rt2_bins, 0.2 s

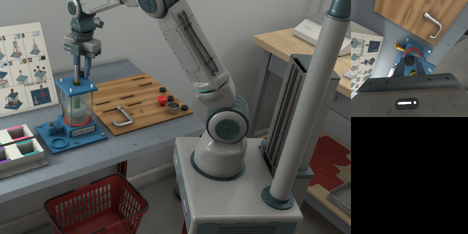R 469 -331 1049, 1 0 -100, -87 49 0, 26. Base. Camera 405 967 1750, -17 -82 -55, -99 13 12

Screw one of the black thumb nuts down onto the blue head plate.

0 128 128 128 128 128 42 210 128 128 128
